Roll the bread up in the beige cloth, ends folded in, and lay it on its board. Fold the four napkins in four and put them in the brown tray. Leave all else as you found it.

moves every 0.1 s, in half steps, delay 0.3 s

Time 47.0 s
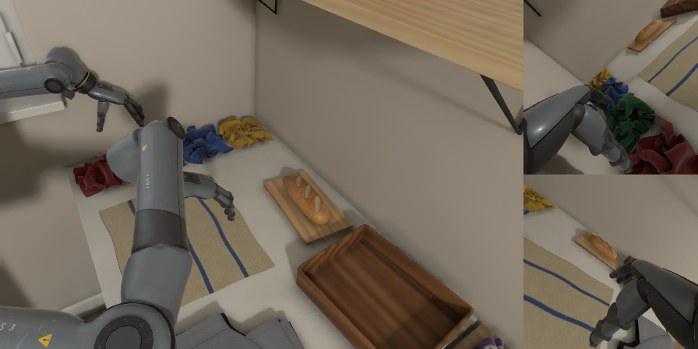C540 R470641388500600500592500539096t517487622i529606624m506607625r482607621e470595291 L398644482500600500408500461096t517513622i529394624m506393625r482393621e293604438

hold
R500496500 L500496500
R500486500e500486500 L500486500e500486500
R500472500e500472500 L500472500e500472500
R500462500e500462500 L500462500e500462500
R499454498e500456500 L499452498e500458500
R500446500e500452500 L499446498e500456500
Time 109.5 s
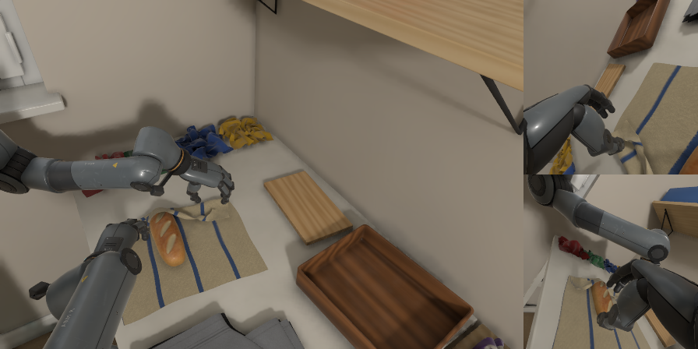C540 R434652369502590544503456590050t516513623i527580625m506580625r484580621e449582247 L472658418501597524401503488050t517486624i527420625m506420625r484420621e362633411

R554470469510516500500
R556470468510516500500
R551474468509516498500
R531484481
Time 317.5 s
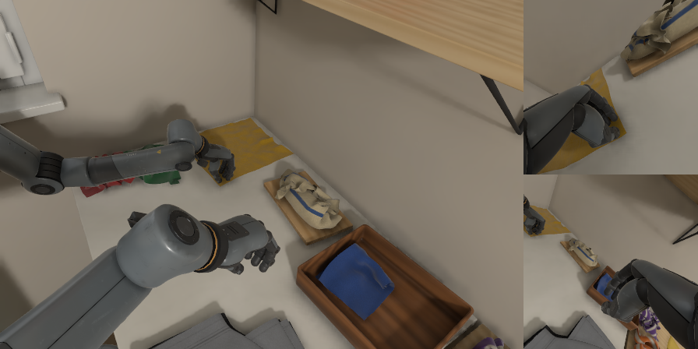C540 R496622342512599512570483569011t517533623i525560625m506560624r486561621e440554239 L475679462503600502423503436010t517466623i525440625m506440625r486439621e370644423

L493508442500506500500
L492506443500504500500t501504501
L491506442498504501500
L492506446498506501500
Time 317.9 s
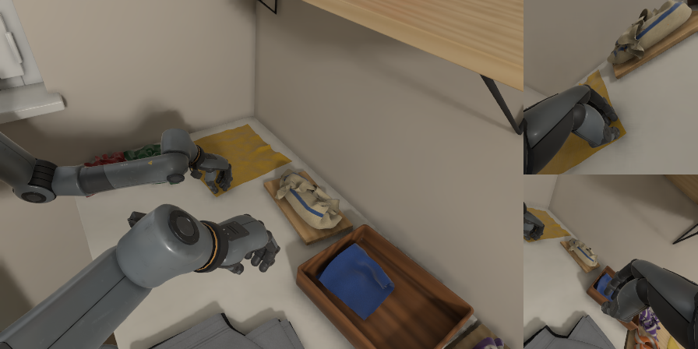C540 R496622342512599512570483569011t517533623i525560625m506560624r486561621e440554239 L474679450503600502421503439010t516467623i525440625m506440625r486439621e367647418

L496506465
hold
hold
Lt501502501
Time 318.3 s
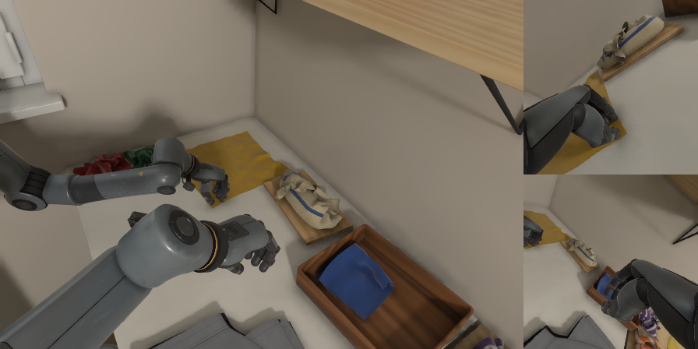C540 R496622342512599512570483569011t517533623i525560625m506560624r486561621e440554239 L472679438503600502419503442012t517468624i525440625m506440625r486439621e364649413

hold
L499504498
L498502497
L494504482t500501500
L489506466500502500500
L487506457
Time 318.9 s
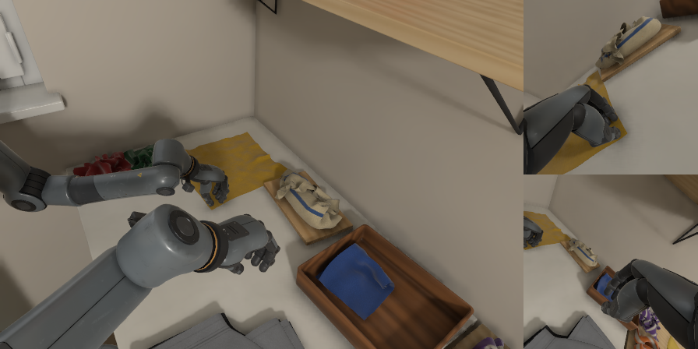C540 R496622342512599512570483569011t517533623i525560625m506560624r486561621e440554239 L472679438502600501419503442012t517468624i525440625m506440625r486439621e364649412

L486504455500502500500
L486504455
L486504458500502503500
L487504457t500502500
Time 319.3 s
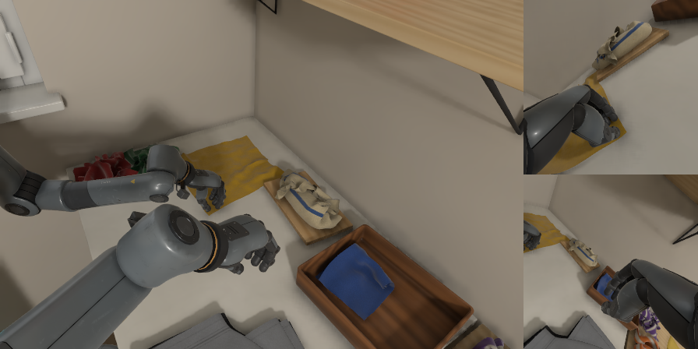C540 R496622342512599512570483569011t517533623i525560625m506560624r486561621e440554239 L470679430503600501418503443010t517467624i525440625m506440625r486439621e361650409

L487504457500502500500
L486504455500504500500
L487504457
L490504457
